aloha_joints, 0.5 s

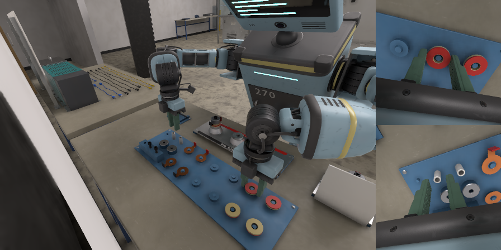R joints 128 43 -92 101 -83 93 -115, 516 -212 952, -1 0 -100, 11 99 0, 26. L joints 126 32 -97 94 96 -86 61, 538 145 908, -1 0 -100, 1 100 0, 37. Torso joints 374. Base. Camera 882 293 1347, -55 -64 -54, -72 69 -7
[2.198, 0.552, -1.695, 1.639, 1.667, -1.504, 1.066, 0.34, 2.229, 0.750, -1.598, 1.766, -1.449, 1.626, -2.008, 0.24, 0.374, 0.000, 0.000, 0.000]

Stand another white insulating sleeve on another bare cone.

[2.198, 0.552, -1.695, 1.638, 1.667, -1.504, 1.065, 0.29, 2.220, 0.751, -1.595, 1.742, -1.461, 1.625, -2.130, 0.24, 0.374, 0.000, 0.000, 0.000]
